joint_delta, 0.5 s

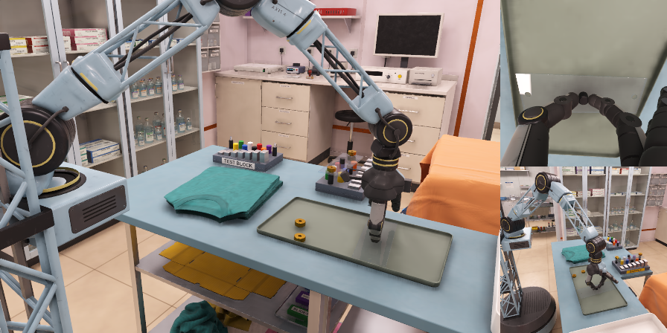R joints 44 50 -9 86 13 43 -64, 560 -583 36, 4 0 -100, 100 8 4, 14, tips 0 -20 176, 30 123 158, 0 17 179, -30 124 158. Torso joints 504. Base. Camera -392 -756 537, 81 47 -34, 50 -86 0

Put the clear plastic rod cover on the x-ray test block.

R456431463509507560617486t500515494i500485512m500476490r500485512 B500500500
